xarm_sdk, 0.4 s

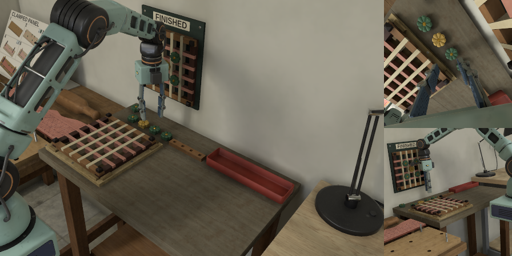R 612 103 93, -1 0 -100, 89 -46 -1, 49. Base. Camera -151 -636 725, 67 50 -55, 62 -78 5
arm.set_servo_cartesian([612.5, 103.2, 92.8, -179.7, 0.3, 62.9])
arm.set_gripper_position(299)
base.move(0.0, 0.0, 0.0)

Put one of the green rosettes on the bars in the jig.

arm.set_servo_cartesian([629.9, 106.3, 53.9, -180.2, 0.3, 66.7])
base.move(0.1, 0.2, 0.0)
